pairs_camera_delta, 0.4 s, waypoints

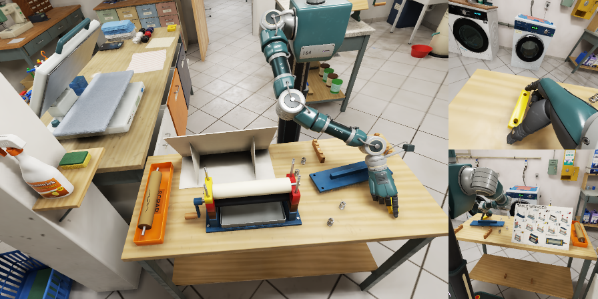R 612 187 846, 50 67 55, -21 70 -68, 72, tips 15 -12 123, 15 106 124, 6 43 74, -10 40 66, -21 39 59. Base. Camera 1630, -10 -70 -71

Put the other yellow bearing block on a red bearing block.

position x=+2 y=+3 z=+4 rotation rx=-0.1 ry=+0.0 rz=+0.0 grip=-24 thumb thumb_x=+0 thumb_y=+13 thumb_z=+3 index index_x=+0 index_y=-15 index_z=+4 middle middle_x=+0 middle_y=+0 middle_z=-1 ring ring_x=+0 ring_y=+0 ring_z=-1 little little_x=+0 little_y=+0 little_z=-1 | base forward=+0 left=+0 turn_left=+0.0
